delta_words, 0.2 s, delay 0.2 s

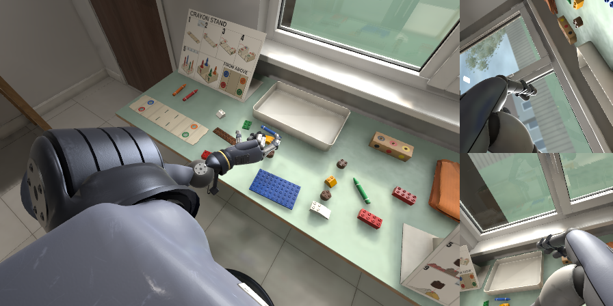R 369 219 190, -53 53 66, 77 -3 64, 96, tips 15 -12 123, 21 106 124, 4 106 125, -13 107 122, -28 104 102. L 82 514 430, 30 15 94, -95 10 29, 96, tips 15 12 123, 23 -106 124, 6 -106 125, -10 -40 66, -22 -39 60. Base. Head 49 54. Camera 1455, 0 81 58, 100 0 0

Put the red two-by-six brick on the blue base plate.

R right 0 L left 27 down 26 away 1 tipnear 5 ccw 9 tipright 1t500500500i500500500r500500500l501500500
